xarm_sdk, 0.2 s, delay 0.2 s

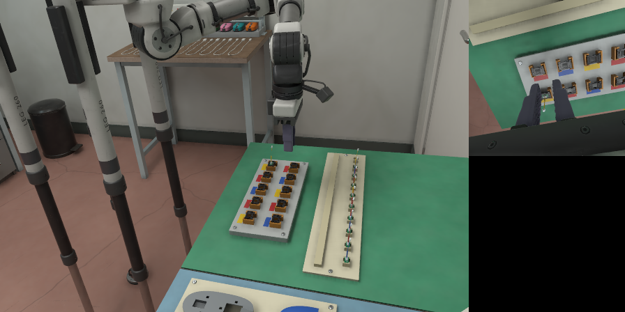R 599 -114 894, 1 0 -100, 0 -100 0, 18. Base. Camera 752 -934 1346, -29 82 -50, 95 29 -8
arm.set_servo_cartesian([598.9, -114.0, 894.0, -179.8, -0.4, 0.0])
arm.set_gripper_position(139)
base.move(0.0, 0.0, 0.0)

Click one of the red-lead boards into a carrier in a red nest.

arm.set_servo_cartesian([680.1, -174.4, 891.3, -179.7, -0.4, 0.0])
base.move(-0.2, 0.1, 0.0)
